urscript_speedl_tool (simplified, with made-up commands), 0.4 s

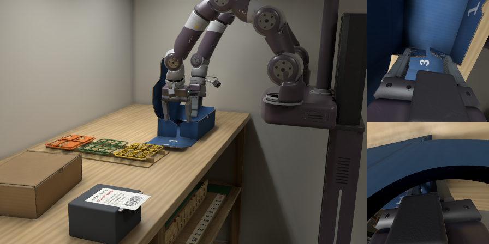R 60 397 1793, -6 98 -19, 32 20 93, 36. L -14 365 1579, 7 98 20, 95 -1 -32, 75. Base. Camera 447, 0 23 97, 100 -2 0

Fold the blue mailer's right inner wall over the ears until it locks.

right: speedl(in_tool([0.003, 0.042, 0.032, -0.60, 0.29, -0.01]), a=5)
right: rq_move(191)
left: speedl(in_tool([-0.002, 0.000, 0.000, 0.00, 0.00, 0.00]), a=5)
left: rq_move(49)
set_base([0.000, 0.000, 0.000])
